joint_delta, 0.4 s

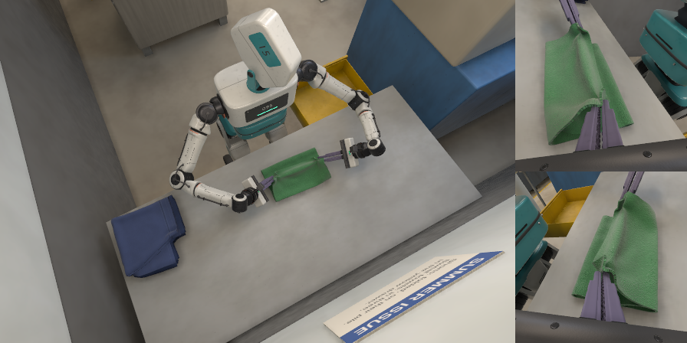R joints 54 48 -49 102 116 -86 -41, 383 -96 878, -30 71 -63, 94 11 -33, 2. L joints 50 45 -38 90 114 -104 -51, 399 163 877, -39 -67 -63, -92 22 33, 4. Torso joints 259. Base. Camera 736 -307 2154, -31 13 -94, 44 90 -2

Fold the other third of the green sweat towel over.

R477479503485485473342498 L491494480491494492329496 B500500500
